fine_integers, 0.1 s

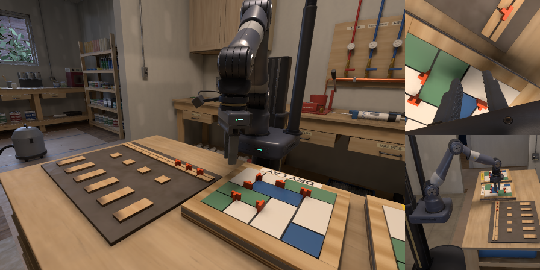R 550 170 100, 0 0 -100, -68 -74 0, 30. Base. Camera 968 419 290, -75 -61 -27, -63 77 2
55009,17010,9987,29242,-11407,9,3000,0,0,0

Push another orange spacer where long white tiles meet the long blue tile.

54684,14414,10210,26517,-16771,-4,3000,0,-8,0
